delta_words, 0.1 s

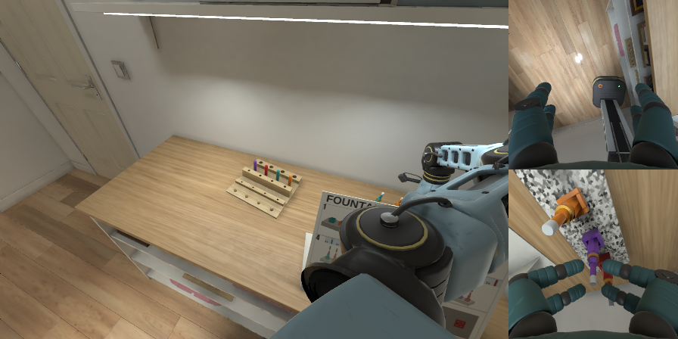R 573 543 397, 19 96 -20, 73 0 68, 20, tips 19 -18 109, 19 18 109, -19 18 109, -19 -18 109. L -477 293 81, 0 100 0, 70 0 72, 112, tips 19 66 131, 19 -66 131, -19 -66 131, -19 66 131. Base. Head -46 41. Camera 634, 0 66 75, 100 0 0

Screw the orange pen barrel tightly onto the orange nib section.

R right 1 up 25 open 1t500501500i500500500m500499500r500500500 L right 0 B500500500 E500500
